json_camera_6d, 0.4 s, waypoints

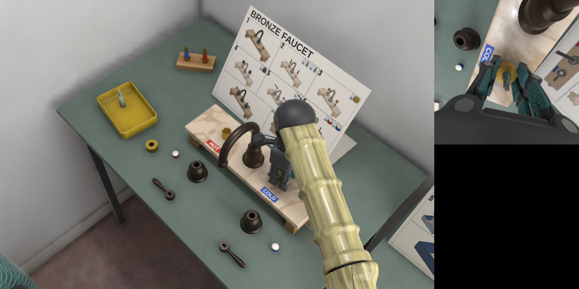R 165 78 1175, 1 56 83, 59 -67 45, 32. Camera 1129, -1 -57 -82
{"arm": {"position": [0.165, 0.078, 1.175], "rotation": [-0.809, -0.479, 0.341, 0.588, -0.672, 0.450], "gripper": 0.032}}

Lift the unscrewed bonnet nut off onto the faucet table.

{"arm": {"position": [0.165, 0.077, 1.173], "rotation": [-0.982, 0.161, -0.095, -0.186, -0.809, 0.558], "gripper": 0.000}}
